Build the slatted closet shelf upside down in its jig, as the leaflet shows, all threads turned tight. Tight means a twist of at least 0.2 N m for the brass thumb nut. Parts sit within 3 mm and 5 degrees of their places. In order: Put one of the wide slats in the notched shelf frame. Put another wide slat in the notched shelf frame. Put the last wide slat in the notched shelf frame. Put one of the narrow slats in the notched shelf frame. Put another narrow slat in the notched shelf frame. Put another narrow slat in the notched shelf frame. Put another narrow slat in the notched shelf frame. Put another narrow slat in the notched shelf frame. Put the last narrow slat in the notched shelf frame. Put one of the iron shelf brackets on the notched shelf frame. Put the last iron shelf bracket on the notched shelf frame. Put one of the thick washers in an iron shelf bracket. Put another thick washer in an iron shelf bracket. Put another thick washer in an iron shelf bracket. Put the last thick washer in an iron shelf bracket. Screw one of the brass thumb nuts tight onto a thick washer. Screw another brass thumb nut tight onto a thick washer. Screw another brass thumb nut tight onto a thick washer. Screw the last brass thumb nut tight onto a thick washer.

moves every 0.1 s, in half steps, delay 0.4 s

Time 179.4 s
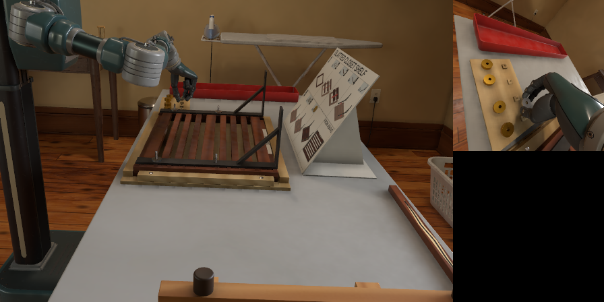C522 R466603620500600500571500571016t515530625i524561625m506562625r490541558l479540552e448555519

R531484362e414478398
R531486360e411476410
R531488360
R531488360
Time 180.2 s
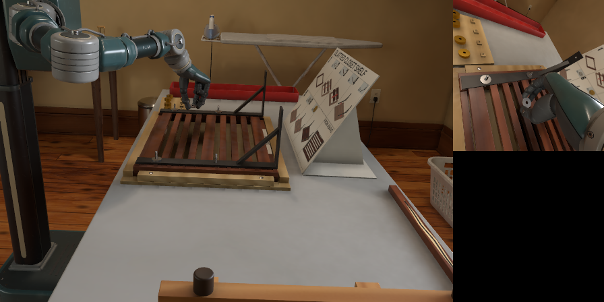C522 R480595564499600500571500571016t515531624i524561625m506562625r490542556l478542551e417545478

R531496360t501511497i499495498m500494497r500501499
R531496362t501512496i499494498m500493497e473494489
R531498362t501514496e483496494
R531500362498500500500e496500498
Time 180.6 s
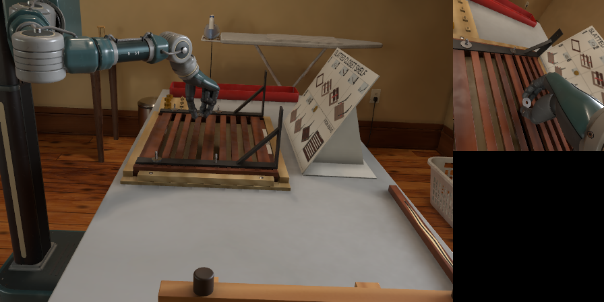C522 R487594536499600500571500571016t515531624i524561625m506562625r490542556l478542551e404544471

R529506365e504500502
R525512385e513502505
R518516418e515506507
R510516455e515512507
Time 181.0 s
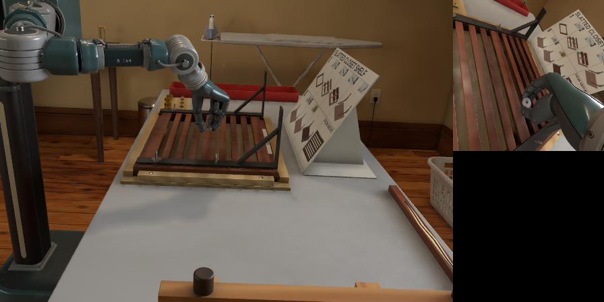C522 R494593508499600500571500571016t515531624i524561625m507562625r490543556l478542551e399544469

R502508484t501512497e506506503
R498502498t501509498i499496499m499495498
hold
hold
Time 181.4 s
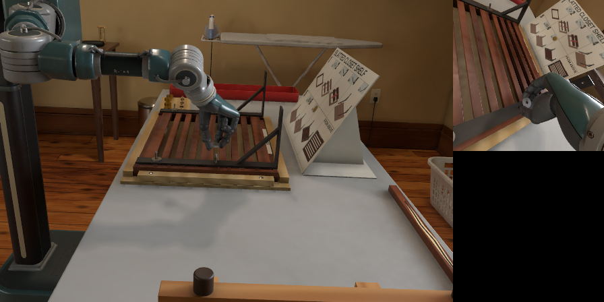C522 R498596489499600500571500571016t515531624i524561625m507562625r490543556l478542551e402544470

hold
R498508504500500498500
R499518508502500498500
R499520506
